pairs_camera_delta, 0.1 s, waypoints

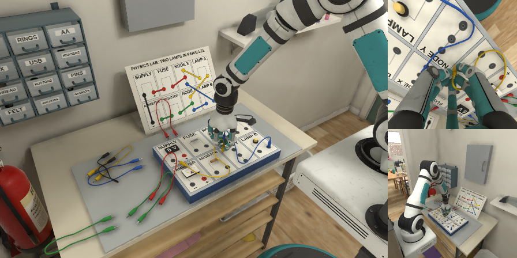R 103 51 1061, -1 78 63, -93 23 -29, 10, tips 0 -15 147, 24 -8 153, 8 10 147, -7 9 146, -14 -4 148. Base. Camera 811, 1 -77 -63

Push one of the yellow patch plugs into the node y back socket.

position x=+1 y=+0 z=+0 rotation rx=+0.2 ry=+0.1 rz=-0.2 grip=+9 thumb thumb_x=+0 thumb_y=-10 thumb_z=+1 index index_x=-5 index_y=+0 index_z=-2 middle middle_x=+0 middle_y=+1 middle_z=+0 ring ring_x=-1 ring_y=+3 ring_z=+0 little little_x=+0 little_y=+0 little_z=-2 | base forward=-1 left=+1 turn_left=+0.0
